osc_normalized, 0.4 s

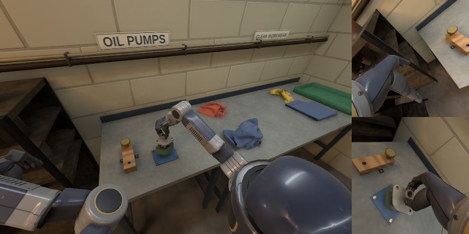R 572 -281 150, -1 0 -100, 98 21 -1, 22, tips 15 27 124, 24 64 125, 6 65 125, -10 43 56, -22 42 51. L 548 209 252, 0 0 -100, -99 15 0, 96, tips 15 12 123, 21 -106 124, 4 -106 125, -13 -107 122, -28 -104 102. Base. Camera 107 -50 666, 66 -45 -60, -56 -83 0

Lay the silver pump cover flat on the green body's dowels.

[0.015, 0.028, -0.078, 0.002, -0.002, 0.040, 0.85, 0.000, 0.000, 0.000, 0.000, 0.000, 0.000, 0.000, 0.000, 0.000, 0.000, 0.000, 0.000, 0.000, 0.000, 0.000, 0.000, 0.000, 0.000, 0.000, 0.000, 0.000, -1.00, 0.000, 0.000, 0.000, 0.000, 0.000, 0.000, 0.000, 0.000, 0.000, 0.000, 0.000, 0.000, 0.000, 0.000, 0.000, 0.000, 0.000, 0.000]
